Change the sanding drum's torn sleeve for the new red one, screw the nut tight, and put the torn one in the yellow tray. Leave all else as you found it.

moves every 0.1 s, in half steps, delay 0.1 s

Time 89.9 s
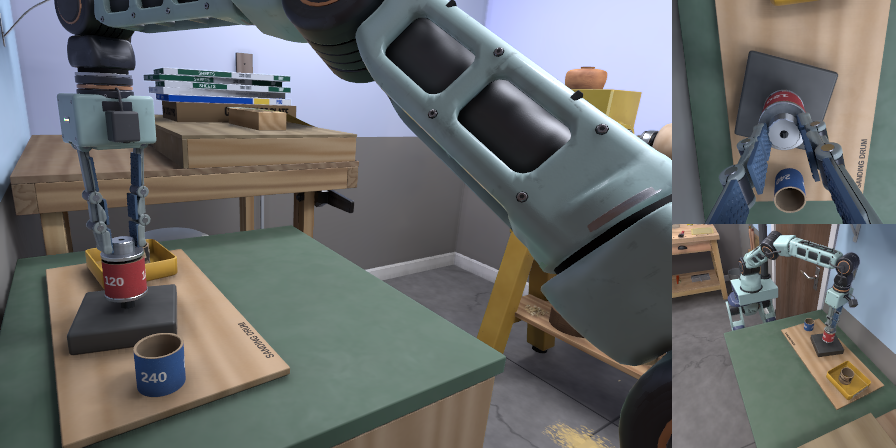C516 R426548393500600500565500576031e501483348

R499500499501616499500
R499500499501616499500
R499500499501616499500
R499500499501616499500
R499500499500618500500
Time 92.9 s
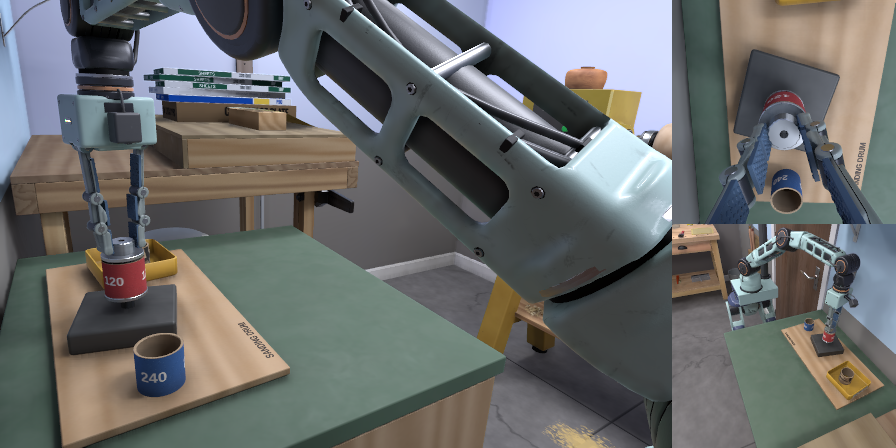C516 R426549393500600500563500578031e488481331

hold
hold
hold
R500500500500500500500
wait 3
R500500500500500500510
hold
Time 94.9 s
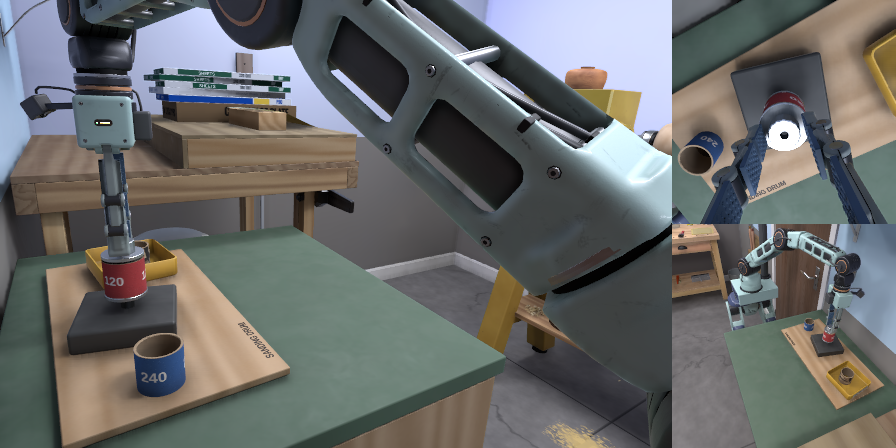C516 R426549393500600500452500588041e491480334

R500500500500384500500
R500500500500382500500
R500500500499382501500
R500500500499382501500
R500500500500382500500
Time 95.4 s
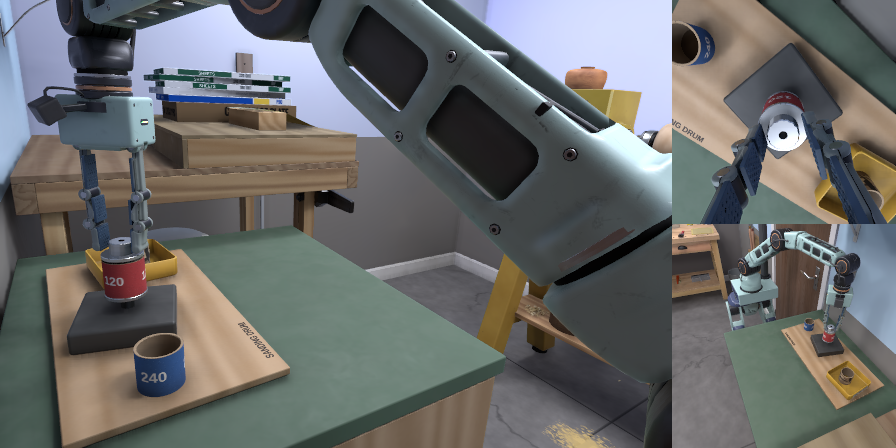C516 R426549393500600500400500495041e493480337

R500500500500382500500
R500500500500384500500
R501500501500384500500
R500500500500382500500
R500500500499384499500
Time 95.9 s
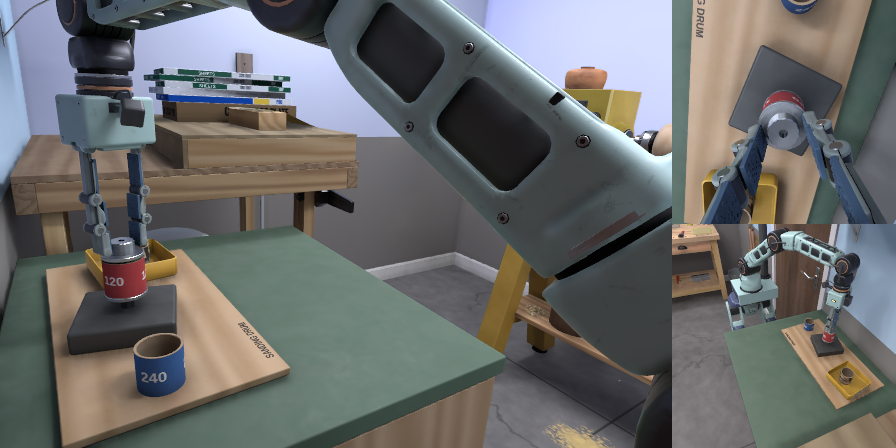C516 R426548393500600500461500408041e496480340

R500500500499384499500
R500500500499382501500
R500500500499384501500
R500500500500382500500
R500502500500382500500
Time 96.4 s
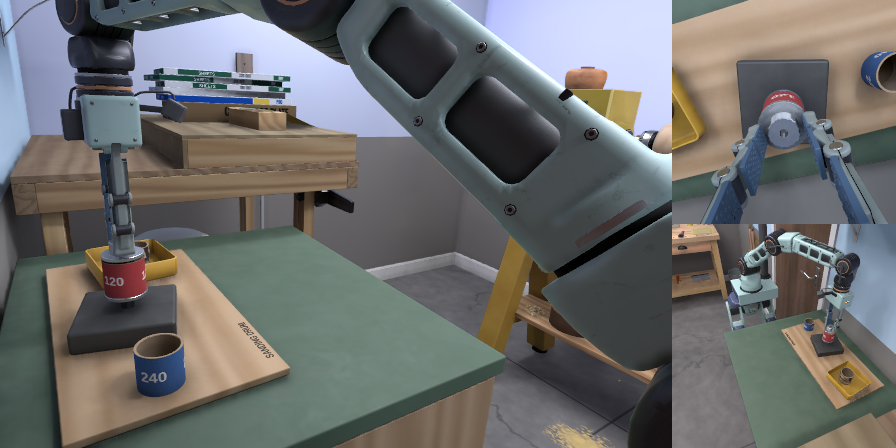C516 R426548393500600500565500424041e498481344

R500502500500384500500
R500500500499380501500
R500500500499382501500
R501500501500382500500
R500500500500382500487
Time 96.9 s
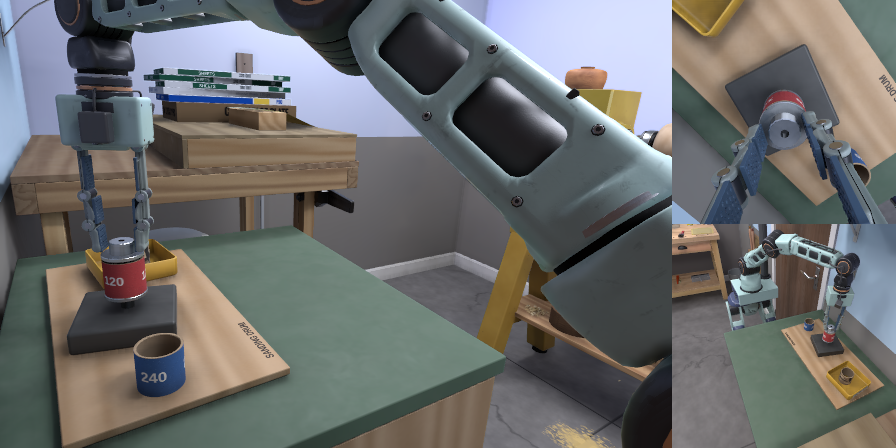C516 R426549393500600500597500526041e500482347

R500500500500412500500
R500500500500464500500
R500500500500492500500
hold
R500500500500532500500
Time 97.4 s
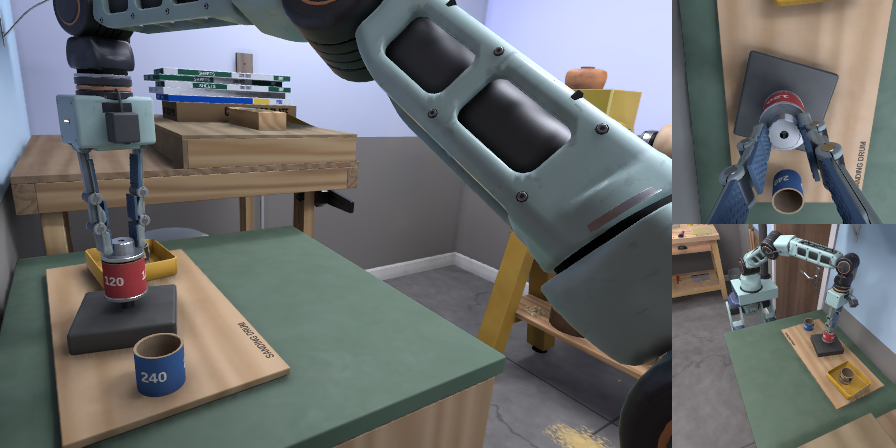C516 R426548393500600501564499577031e501483348

R500500500500580500500
R500500500500608500500
R500500500500616500500
R499500499500618500500
R499500499501616499500
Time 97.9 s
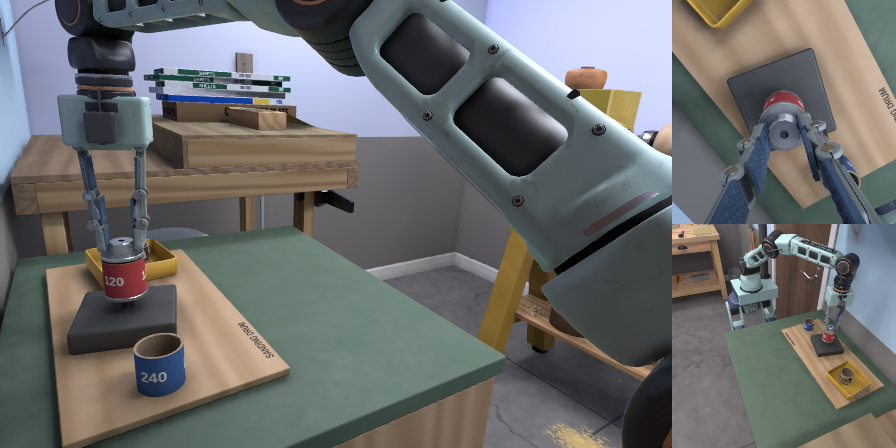C516 R426549393500600500599500515031e500482346

R499500499501620499500
R499500499500618500500
R499500499500618500500
R499500499500618500500
R499500499501616499500
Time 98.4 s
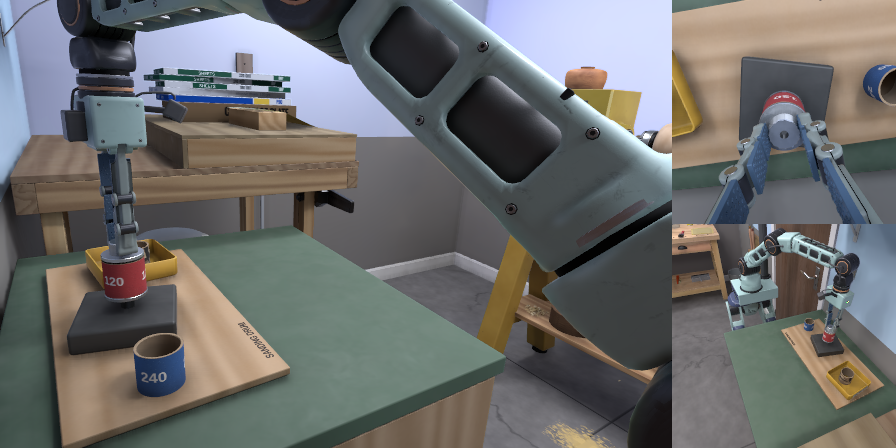C516 R426549393500600500556500417031e498480343

R499500499501616499500
R499500499500616500500
R497500500500620500500
R497500500501618499500
R497500500501618499500
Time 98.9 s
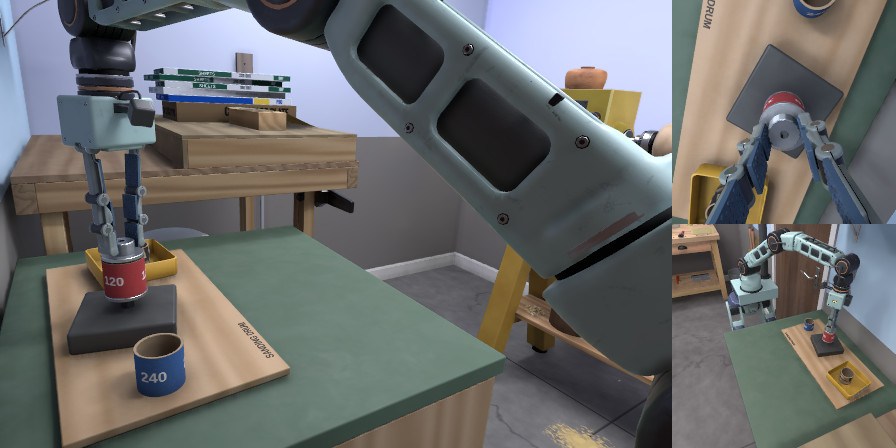C516 R426549393500600500462500408031e495480340

R497500500503618500500
R497500500503620500500
R497500500501620499500
R497500500500618500500
R497500500501616499500
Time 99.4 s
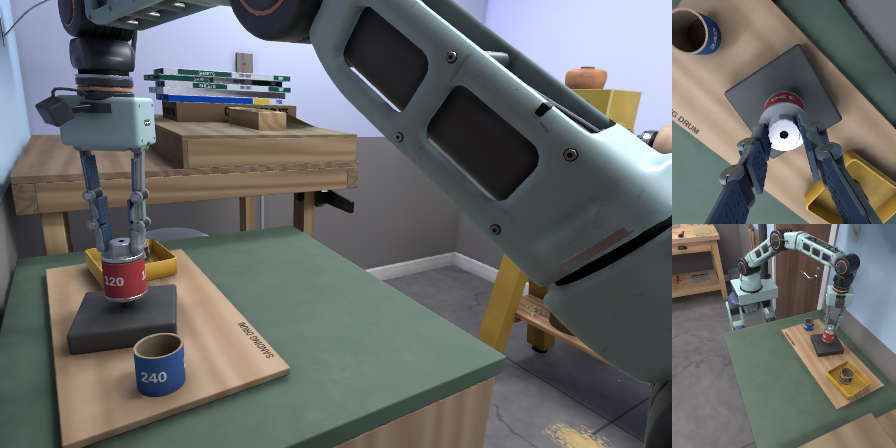C516 R426549393500600500400500506031e493480336

R497500500501616499500
R499500499501620499500
R499500499501618501500
R499500499501618501500
R499500499500618500500
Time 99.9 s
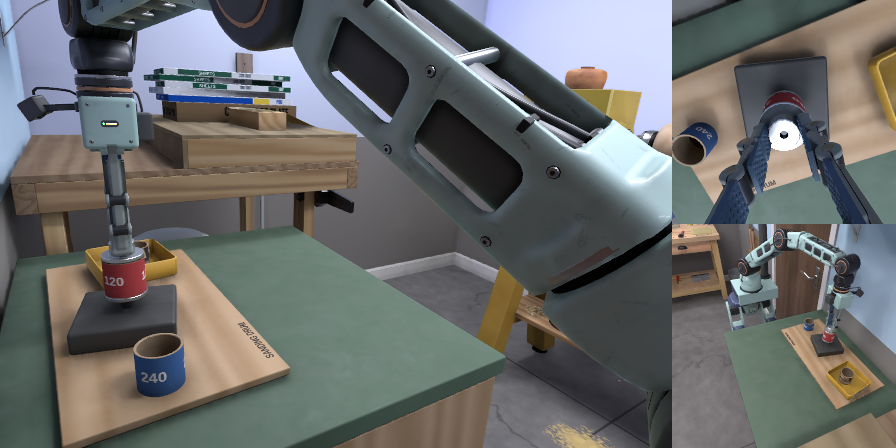C516 R426549393500600500462500592031e490480333

R499500499501616499500
R499500499501616499500
R499500499500586500500
R499500499500538500500
hold
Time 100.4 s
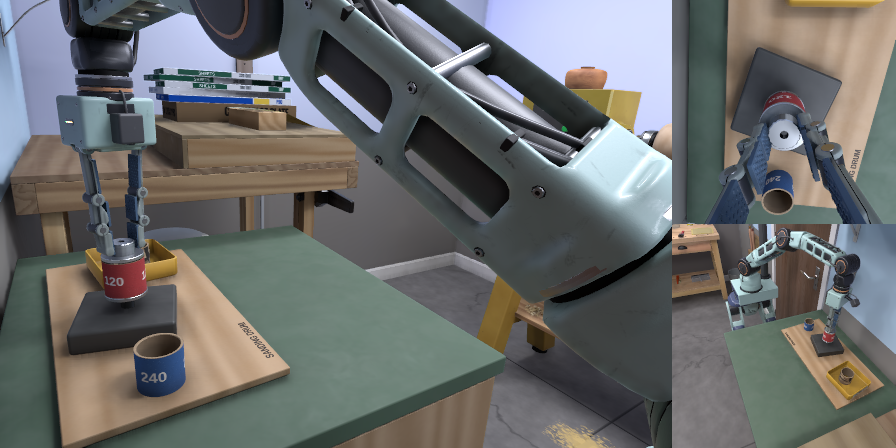C516 R426549393500600500559500581031e488481331

hold
R499500499500498500510
hold
hold
hold
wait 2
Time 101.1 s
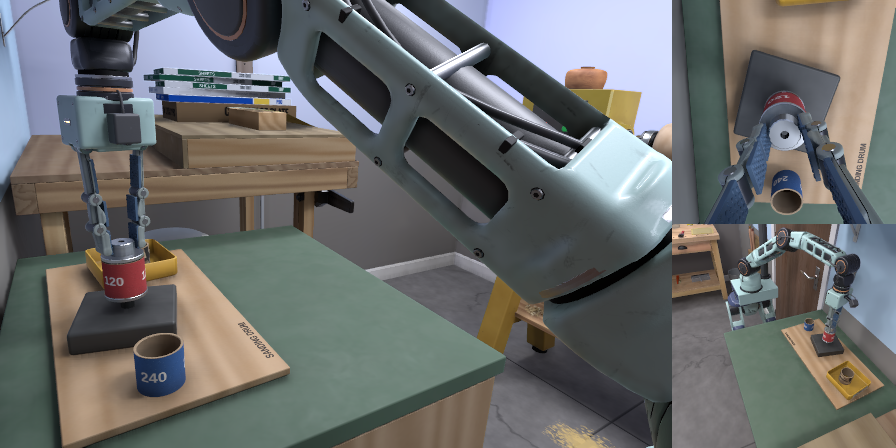C516 R426549393500600500562500578036e487481330

hold
hold
R500500500500488500500
R500500500500446500500
R500500500500404500500
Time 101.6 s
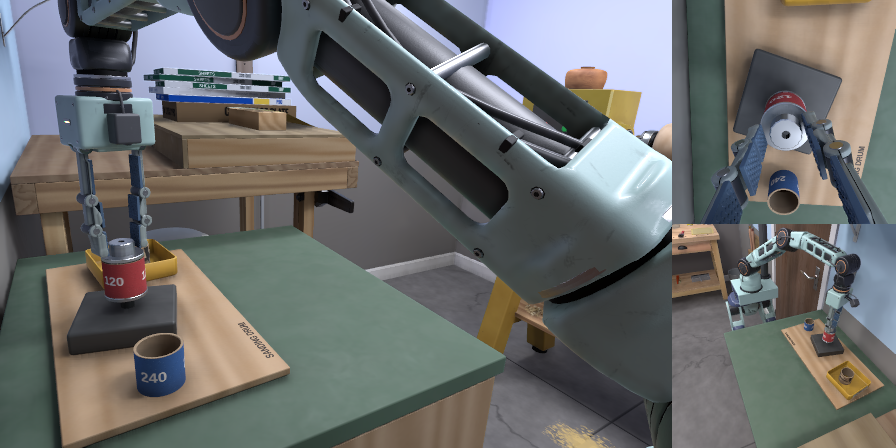C516 R426549393500600500555500584041e487481331

R501500501500384500500
R501500501500380500500
R501500499500382500500
R500500500499384501500
R500500500499382501500
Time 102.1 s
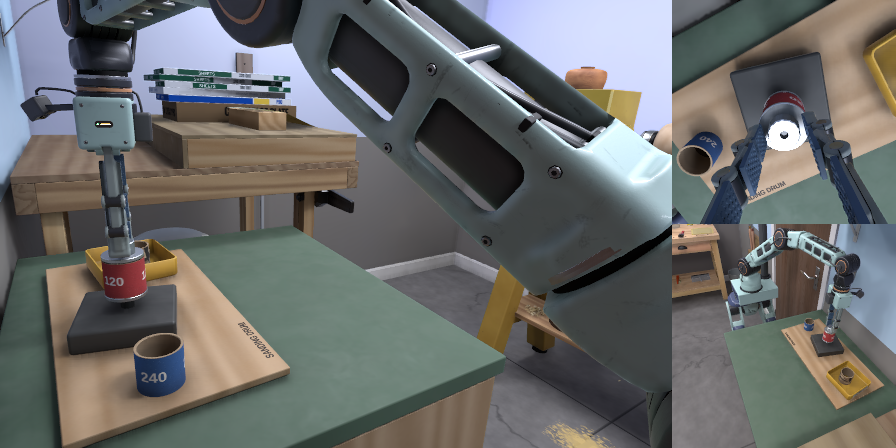C516 R426549393500600500452500588041e490480333

R501500501500382500500
R500500500500380500500
R500500500500384500500
R500500500500382500500
R500500500500384500500
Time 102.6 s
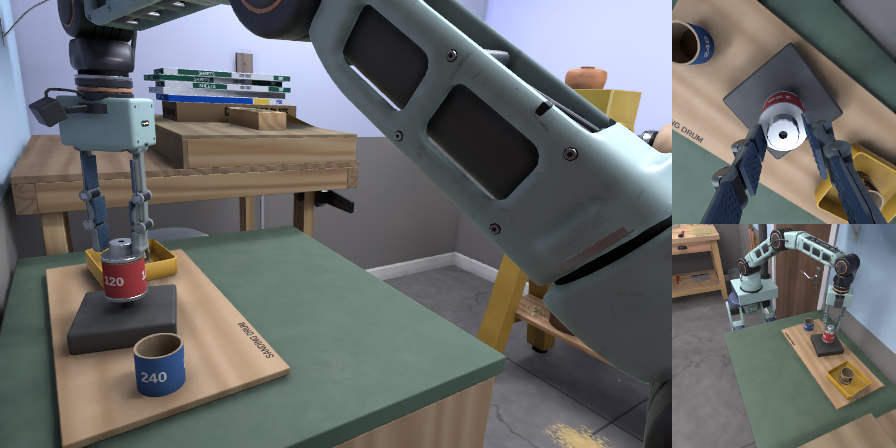C516 R426549393500600500400500496041e493479336

R500500500499380499500
R500500500499380499500
R500500500499382501500
R501500501499382501500
R500500500500382500500
